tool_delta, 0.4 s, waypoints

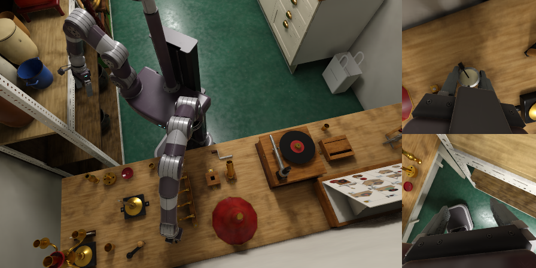R -695 1054 737, -18 90 -39, -76 12 63, 94. L -194 1247 -2, -5 98 -17, -97 0 26, 47. Base. Camera 1289, -5 92 40, 100 5 0

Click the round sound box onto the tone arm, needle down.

R500500500 L510555366473500471490 B500500500
